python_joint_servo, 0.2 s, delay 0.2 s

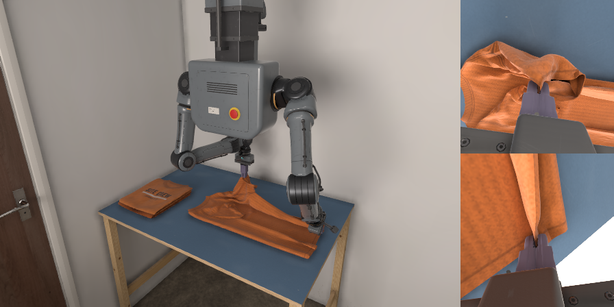R joints -45 20 -6 99 4 -14 -71, 232 -318 23, 64 0 -77, 77 0 64, 4. L joints -17 6 -19 116 -1 -99 22, 309 144 160, 0 0 -100, 1 -100 0, 2. Torso joints 635. Base. Camera -1009 -651 892, 77 52 -37, 55 -83 -1
right.servo_j([-0.788, 0.345, -0.107, 1.730, 0.078, -0.242, -1.241])
right.gripper.move(0.004)
left.servo_j([-0.291, 0.103, -0.340, 2.032, -0.018, -1.725, 0.382])
left.gripper.move(0.002)
torso.move(0.635)
base.move(0.000, 0.000, 0.000)

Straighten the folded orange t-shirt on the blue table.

right.gripper.move(0.006)
left.servo_j([-0.156, 0.048, -0.306, 1.841, -0.022, -1.676, 0.343])
left.gripper.move(0.000)
